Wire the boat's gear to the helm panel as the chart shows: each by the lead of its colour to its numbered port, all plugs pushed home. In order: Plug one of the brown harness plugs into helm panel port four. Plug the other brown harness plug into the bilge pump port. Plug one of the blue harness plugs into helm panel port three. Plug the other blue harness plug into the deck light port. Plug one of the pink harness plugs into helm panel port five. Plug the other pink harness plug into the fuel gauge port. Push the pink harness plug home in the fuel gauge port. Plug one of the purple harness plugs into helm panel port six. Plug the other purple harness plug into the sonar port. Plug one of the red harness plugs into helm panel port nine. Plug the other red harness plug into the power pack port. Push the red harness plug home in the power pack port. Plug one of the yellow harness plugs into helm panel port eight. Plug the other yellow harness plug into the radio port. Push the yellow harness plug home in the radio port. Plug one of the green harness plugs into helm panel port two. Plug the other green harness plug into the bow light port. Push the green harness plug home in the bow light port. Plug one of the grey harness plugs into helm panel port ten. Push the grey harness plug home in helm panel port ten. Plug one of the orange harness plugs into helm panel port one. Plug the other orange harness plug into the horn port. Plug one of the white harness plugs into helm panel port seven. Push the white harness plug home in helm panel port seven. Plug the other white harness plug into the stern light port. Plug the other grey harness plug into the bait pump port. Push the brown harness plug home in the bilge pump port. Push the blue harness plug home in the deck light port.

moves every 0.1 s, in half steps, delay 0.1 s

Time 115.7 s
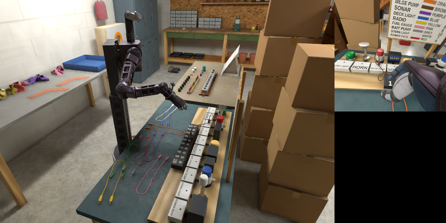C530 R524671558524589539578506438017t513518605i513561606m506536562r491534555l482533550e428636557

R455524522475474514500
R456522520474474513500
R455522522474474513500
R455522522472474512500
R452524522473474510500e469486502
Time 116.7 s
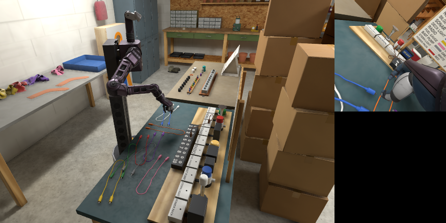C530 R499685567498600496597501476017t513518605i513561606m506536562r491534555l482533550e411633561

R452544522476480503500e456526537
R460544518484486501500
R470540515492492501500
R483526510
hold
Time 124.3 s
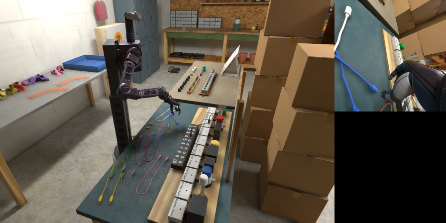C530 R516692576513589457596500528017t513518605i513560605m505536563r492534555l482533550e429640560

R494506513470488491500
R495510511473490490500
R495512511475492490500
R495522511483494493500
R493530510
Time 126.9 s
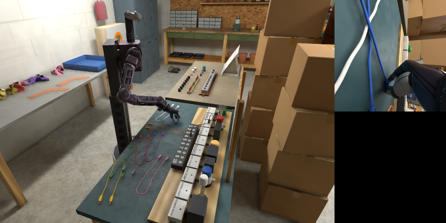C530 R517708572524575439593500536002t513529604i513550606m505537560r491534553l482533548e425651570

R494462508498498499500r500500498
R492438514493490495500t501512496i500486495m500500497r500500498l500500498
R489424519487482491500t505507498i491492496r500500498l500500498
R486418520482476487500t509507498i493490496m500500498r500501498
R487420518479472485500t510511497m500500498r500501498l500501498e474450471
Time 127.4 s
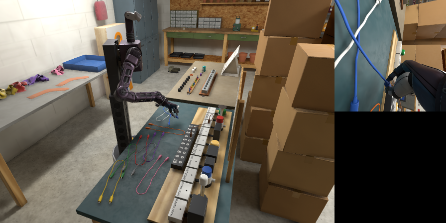C530 R514693575535569437589498546002t512528604i514549606m505537556r491534550l482533545e421644564

R487424518478470482500t505514495i502487495m500500498r500501498e471450475
R489428519480468480500t502516494i502486494m500500498
R489432519481470479500t500518494i502484494r500501499l500501499
R490432520482470477500i502483493
R490436520482470477500i502482493r500501499
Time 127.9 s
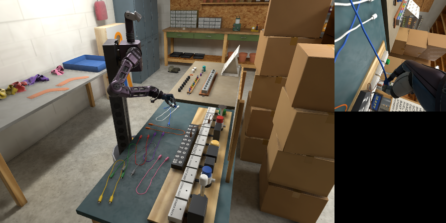C530 R512674580562550439572494569002t516529604i513550606m505537553r492535548l481535543e412633560

R492438519485470477500r500501499
R491442516486470475500
R493442517487470474500
R492442519490472473500t499517494
R493440520490470473500
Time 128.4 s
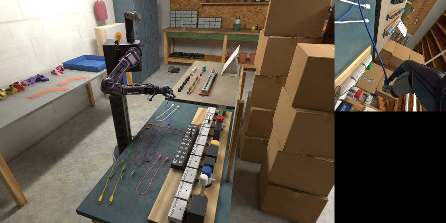C530 R510658585585527454550490586002t515529605i513550606m505537553r492536547l481535543e400631566

R493442517493470473500
R494444515493470473500
R494444515495472472500
R497444518496472470500
R497442518499470470500
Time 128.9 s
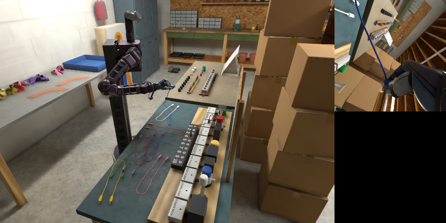C530 R509642589597503477524486596002t514529605i513550606m505537553r492536547l481535543e395641577

R498440516501470471500
R500440514501472471500
R501438513504472471500
R505436511506472470500t500514495i503484494m500501499
R509434509508470471500t499509497i502489496
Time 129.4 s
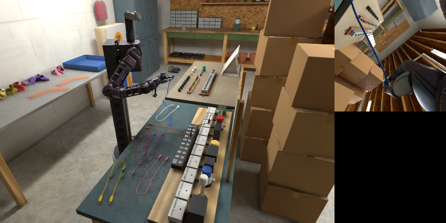C530 R508626593597477501494481598002t514529605i514550606m505538553r492536547l481535543e403649579

R510432507508472471500t499508498i501490497
R511428505510472473500m500500501
R515426503511472474500i501491497r500500501
R516424502514472473500t501509497m500499501
R518420503516472474500
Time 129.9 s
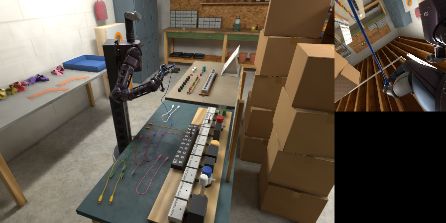C530 R511607594586454522465477591003t512528605i513549606m505538553r492536547l481535543e420654573

R518416503516474477500
R517418504517476480500
R513422502514480483500t501510497i501490497l501499501
R508430503
R502438504i501491497
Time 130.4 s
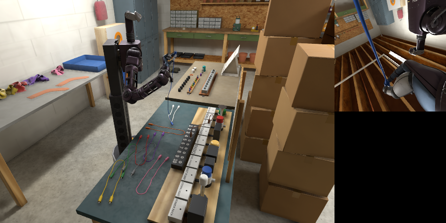C530 R514586594573438530445474579003t512528605i513549606m505537553r492536548l482534544e439652568

R499442504501500498500
R498446503t502509497m500500501
R500448503
R500452503
R500454503
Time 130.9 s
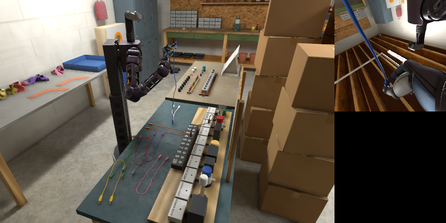C530 R514571594572438530445474579003t513528604i513549606m505537554r492536548l482534544e444645562

R499458502
R499462502
R500470503
R499482504
hold
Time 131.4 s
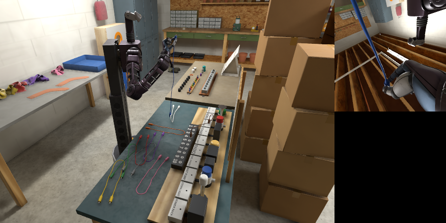C530 R514564594572438530445474579003t513528604i513549606m505537554r492536548l482534544e446640559

R500498503
hold
hold
hold
hold
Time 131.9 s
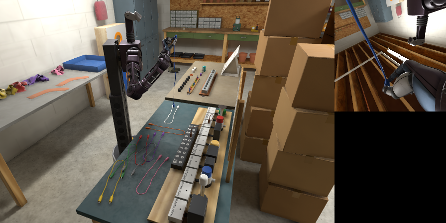C530 R514564594572438530445474579003t513528604i513549606m505537554r492536548l482534544e446640559

hold
hold
hold
hold
hold
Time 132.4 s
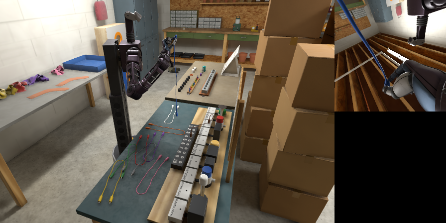C530 R514564594572438530445474579003t513528604i513549606m505537554r492536548l482534544e446640559

hold
hold
hold
hold
hold
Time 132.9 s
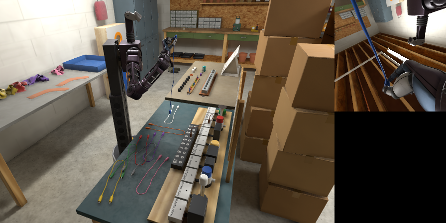C530 R514564594572438530445474579003t513528604i513549606m505537554r492536548l482534544e446640559

hold
hold
hold
hold
hold
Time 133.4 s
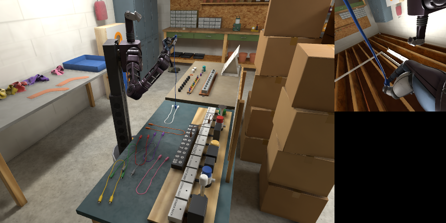C530 R514564594572438530445474579003t513528604i513549606m505537554r492536548l482534544e446640559

hold
hold
hold
hold
hold
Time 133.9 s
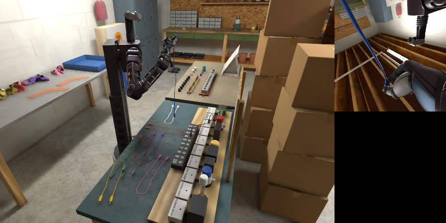C530 R514564594572438530445474579003t513528604i513549606m505537554r492536548l482534544e446640559

hold
hold
Rt500510497
hold
hold
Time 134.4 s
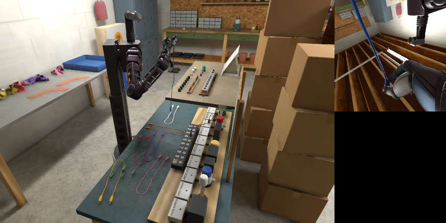C530 R514564594572438530445474579003t512528604i513549606m505537554r492536548l482534544e446640559

hold
hold
hold
hold
hold
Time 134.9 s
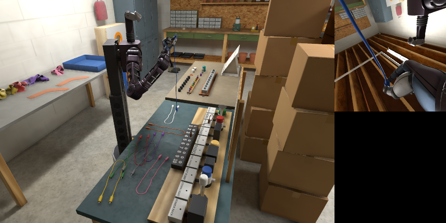C530 R514564594572438530445474579003t512528604i513549606m505537554r492536548l482534544e446640559

hold
hold
hold
hold
hold
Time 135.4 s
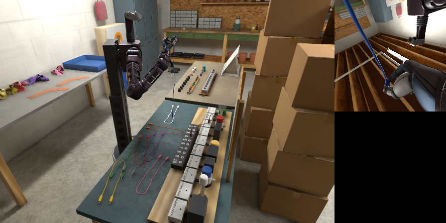C530 R514564594572438530445474579003t512528604i513549606m505537554r492536548l482534544e446640559

hold
hold
hold
hold
hold
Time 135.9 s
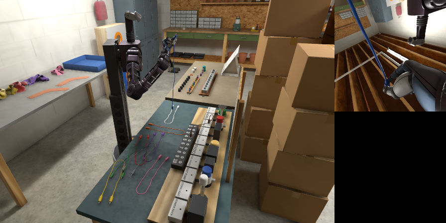C530 R514564594572438530445474579003t512528604i513549606m505537554r492536548l482534544e446640559

hold
hold
hold
Rt502510498i501492498
hold
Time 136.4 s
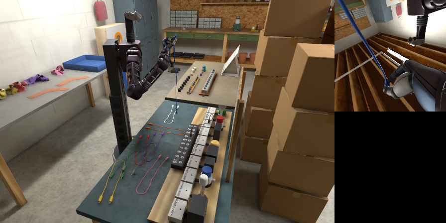C530 R514564594572438530445474579003t512528604i513550606m505537554r492536548l482534544e446640559

hold
hold
Rt502508497i502490497
hold
hold
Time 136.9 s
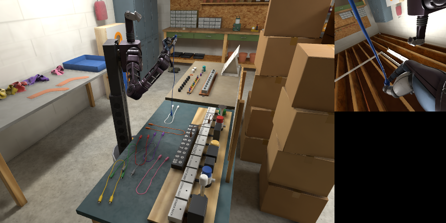C530 R514564594572438530445474579002t513528604i513550606m505537554r492536548l482534544e446640559

hold
hold
hold
hold
hold
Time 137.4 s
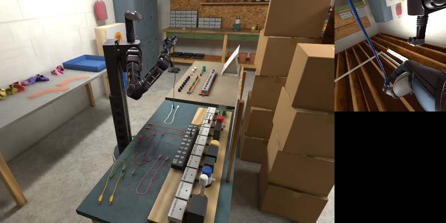C530 R514564594572438530445474579002t514528604i514550606m505537554r492536548l482534544e446640559

hold
hold
hold
hold
hold
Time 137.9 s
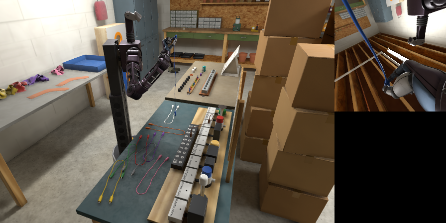C530 R514564594572438530445474579002t514528604i514550606m505537554r492536548l482534544e446640559

hold
hold
hold
hold
hold
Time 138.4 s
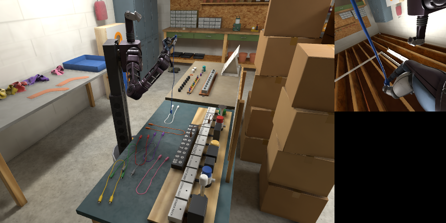C530 R514564594572438530445474579002t514528604i514550606m505537554r492536548l482534544e446640559

hold
hold
Rt500509498
hold
hold
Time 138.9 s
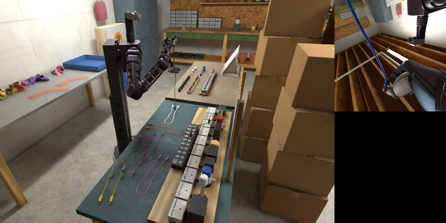C530 R514564594572438530445474579002t513528605i514550606m505537554r492536548l482534544e446640559

hold
hold
hold
hold
hold
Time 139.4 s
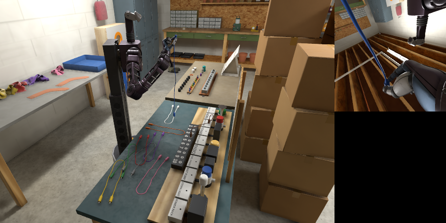C530 R514564594572438530445474579002t513528605i514550606m505537554r492536548l482534544e446640559

hold
hold
hold
hold
hold
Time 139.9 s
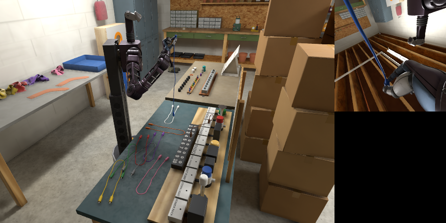C530 R514564594572438530445474579002t513528605i514550606m505537554r492536548l482534544e446640559

hold
hold
hold
hold
hold
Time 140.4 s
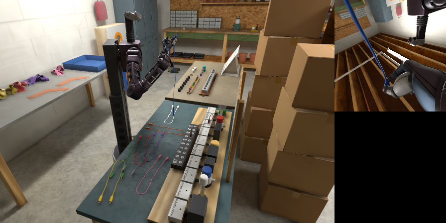C530 R514564594572438530445474579002t513528605i514550606m505537554r492536548l482534544e446640559

hold
hold
hold
hold
hold
